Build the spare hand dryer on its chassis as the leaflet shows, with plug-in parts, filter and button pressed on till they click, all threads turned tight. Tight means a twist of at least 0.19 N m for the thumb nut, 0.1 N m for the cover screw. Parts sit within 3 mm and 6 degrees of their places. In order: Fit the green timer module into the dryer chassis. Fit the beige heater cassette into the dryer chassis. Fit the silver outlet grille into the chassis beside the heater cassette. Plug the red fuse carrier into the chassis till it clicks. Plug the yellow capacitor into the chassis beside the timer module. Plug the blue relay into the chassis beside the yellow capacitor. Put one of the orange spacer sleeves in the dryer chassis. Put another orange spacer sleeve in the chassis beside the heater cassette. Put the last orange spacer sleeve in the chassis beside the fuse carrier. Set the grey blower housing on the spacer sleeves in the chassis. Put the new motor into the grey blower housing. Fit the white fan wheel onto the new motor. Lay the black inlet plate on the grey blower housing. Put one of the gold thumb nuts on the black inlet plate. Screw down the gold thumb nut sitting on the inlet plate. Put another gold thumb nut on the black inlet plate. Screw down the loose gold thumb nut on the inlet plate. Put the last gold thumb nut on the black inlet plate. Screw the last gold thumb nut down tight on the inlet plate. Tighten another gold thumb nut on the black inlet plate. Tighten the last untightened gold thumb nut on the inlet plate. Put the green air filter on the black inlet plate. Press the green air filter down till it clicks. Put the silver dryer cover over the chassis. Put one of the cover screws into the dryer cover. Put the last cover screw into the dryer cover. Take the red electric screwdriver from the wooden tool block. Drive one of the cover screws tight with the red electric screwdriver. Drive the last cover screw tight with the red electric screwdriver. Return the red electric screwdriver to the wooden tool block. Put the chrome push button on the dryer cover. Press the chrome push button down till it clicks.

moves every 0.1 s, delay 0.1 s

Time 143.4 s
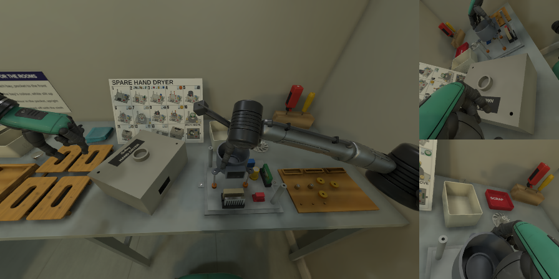C541 R520582329485599509553500585096t515490624i521606624m503604626r487601621l472600605e596554290 L406573317501600498405500468025t515481624i515425625m507457574r490460566l479461559e374536231

R500505500e502496500
R500504500
R500504500
R500504500
R500504499
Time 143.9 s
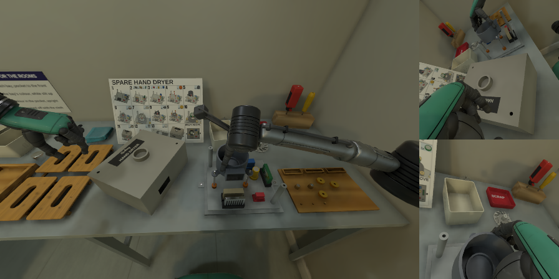C541 R520585329485599508553501585096t515490624i521606624m503604626r487601621l472600605e597554290 L407573317501600498405500468025t515481624i515425625m507457574r490460566l479461559e374536231

R500504499
R500503499
hold
R500500500
hold
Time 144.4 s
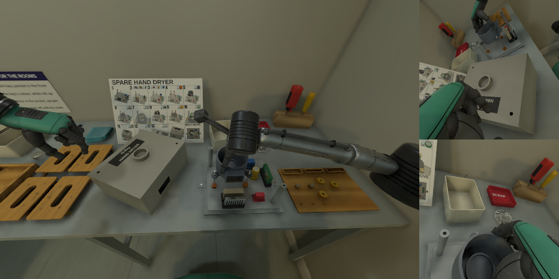C541 R520587329485599508553501585096t515490624i521606624m503604626r487601621l472600605e597555289 L406573317501600498405500468025t515481624i515425625m507457574r490460566l479461559e374536231

hold
R500500500
R500501500
R500506500
R501512500
R501517500
R500518500
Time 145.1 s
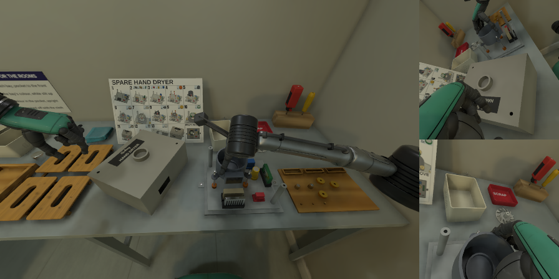C541 R520590329485599508553501585096t515490624i521606624m503604626r487601621l472600605e597556289 L407573317501600498405500468025t515481624i515425625m507457574r490460566l479461559e374536231

R500517500
R500516500t500525504m501488501
R500514499
R500511499
R501507500
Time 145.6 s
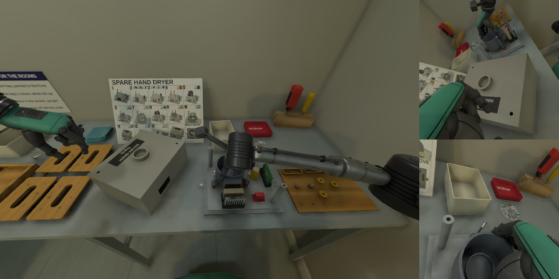C541 R520599329485599508553501585096t515490624i521606624m504604626r487601621l472600605e598560287 L407573317501600498405500468025t515481624i515425625m507457574r490460566l479461559e374536231

hold
hold
R500500499500500500500
Rt500523504
R500501500t500511503i500493502m500494501
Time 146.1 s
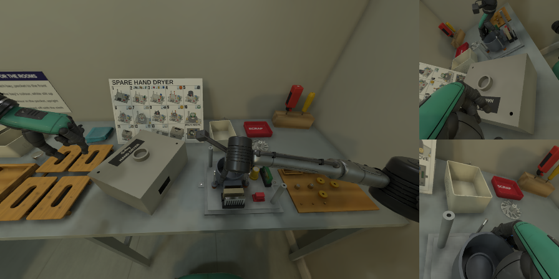C541 R521601329486599508553500585096t515490624i521606624m504604626r487601621l472600605e598561287 L407573317501600498405500468025t515481624i515425625m507457574r490460566l479461559e374536231

Rt500499500i500501500m500501500
Rr500501500l500501500
Rt500500499i500501499m500502499r500502500l500502499
R499501500t500500499i500501499m500502499r500503500l500502499
Rt500498499m500503499r500504500l500503498
R500493499t500498499i500502499l500502499e500494502
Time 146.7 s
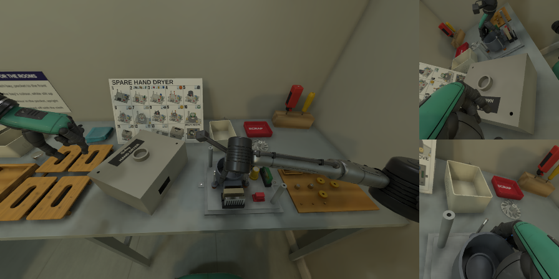C541 R520601329486599508553501585096t515487622i522608623m504606625r487603621l472601604e598561287 L407573317501600498405500468025t515481624i515425625m507457574r490460566l479461559e374536231

R501482499t500497499m500504498r500506498l500507496
R502473506500495500500r500507497l500508495
R503469515500487499500t500498499m500503498l500506496
R504475525499480497500
R506486532499474496500
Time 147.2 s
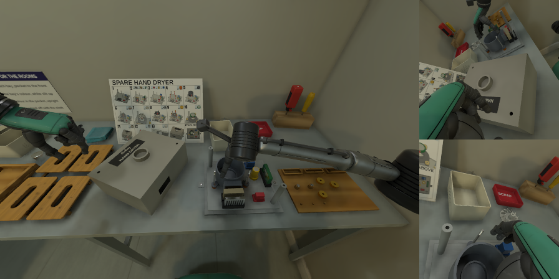C541 R521592332485599507545500589096t515484621i522610622m504611623r487611619l472608600e600556288 L407573317501600498405500468025t515481624i515425625m507457574r490460566l479461559e374536232

R506495536499470497500
R507499537500468497500t500499500e511490493
R507501537501468497500
R506502537502469497500
R506503537502469497500i499501500
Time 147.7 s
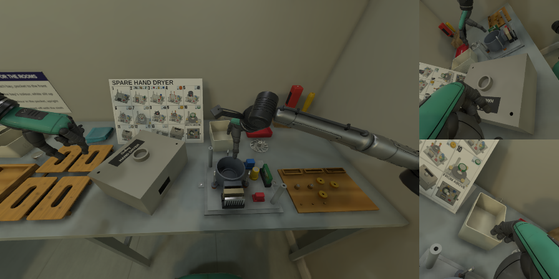C541 R524588350492600498493502600096t515483620i522610622m504611622r487612619l472609599e605550285 L406573317501600498405500468025t515481624i515425625m507457574r490460566l479461559e374536231

R507504537502469497500
R507505537503470497500
R506505536504471497500
R505505530503475498500
R504504521502481499500
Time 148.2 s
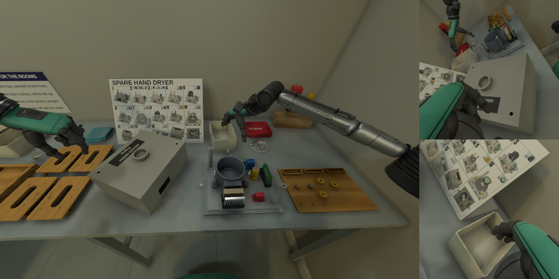C541 R528590369500600498440501580096t515483620i521611622m504611622r487612619l472609599e599550289 L406573317501600498405500468025t515481624i515425625m507457574r490460566l479461559e374536231

R502503512502489499500
hold
R501500500501499500500
hold
R500500500
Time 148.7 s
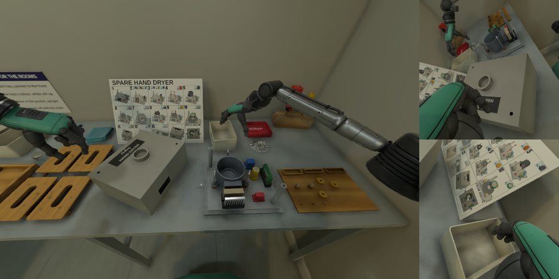C541 R529592375501600500426501567096t515483620i521611622m504611622r487612619l472609599e595551292 L406573317501600498405500468025t515481624i515425625m507457574r490460566l479461559e374536231

hold
B502500500
B508500500
B516501500
B524502500
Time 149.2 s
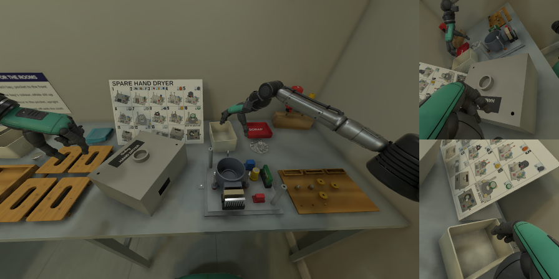C541 R529591376501600501426500567096t515483620i521611622m504611622r487612619l472609599e595551293 L406573317501600499405500468025t515481624i515425625m507457574r490460566l479461559e374536233

B530502501
B534501501
B535501500
B535502500
B533502501
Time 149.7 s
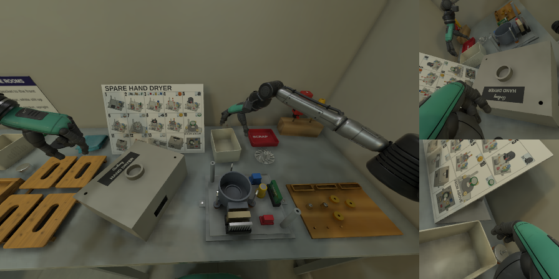C541 R529592375501600500426501568096t515483620i521611622m504611622r487612619l472609599e595551292 L406573317501600498405500468025t515481624i515425625m507457574r490460566l479461559e374536231

B529502501
B522501500
B515501500
B507500500
hold
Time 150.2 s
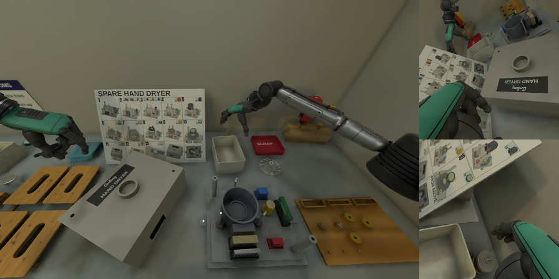C541 R529592375501600500426501567096t515483620i521611622m504611622r487612619l472609599e595551291 L407574317501600498405500468025t515481624i515425625m507457574r490460566l479461559e374536231

hold
hold
hold
hold
hold
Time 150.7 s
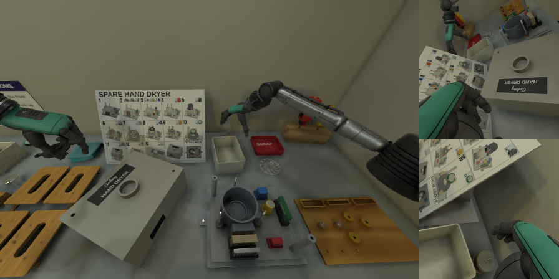C541 R529592376501600500426501567096t515483620i521611622m504611622r487612619l472609599e595551292 L407573317501600498405500468025t515481624i515425625m507457574r490460566l479461559e374536231

hold
R500507499
R500514499
R500518500
R500515500
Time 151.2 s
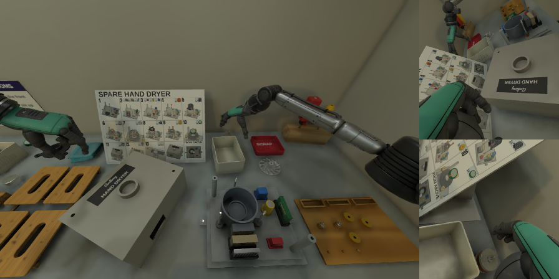C541 R529597376501600500426501568096t515483620i521611622m504611622r487612619l472609599e595553291 L406573317501600498405500468025t515481624i515425625m507457574r490460566l479461559e374536231

R500509500
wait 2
R500500499
hold
Ri499499500m500493501r500498501
Rt501502501i498497501m500467497r500478503l500494503
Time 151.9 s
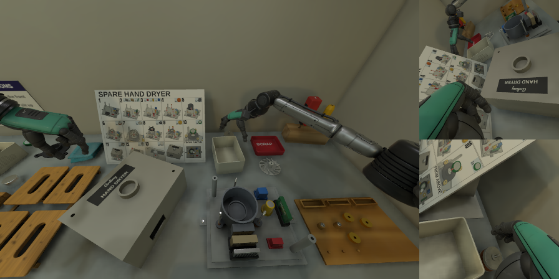C541 R529599375501600500426501567096t515483620i521611622m504611622r487612619l472609599e595554291 L406573317501600498405500468025t515481624i515425625m507457574r490460566l479461559e374536231

Rt501504502i496496502m501443478r501445490l502465508
Rt500505502i495496502m502444456r502433460l506435488
Rr502455449l506441462
Rr501483463l501469456
Ri500499500m501498493l501494472
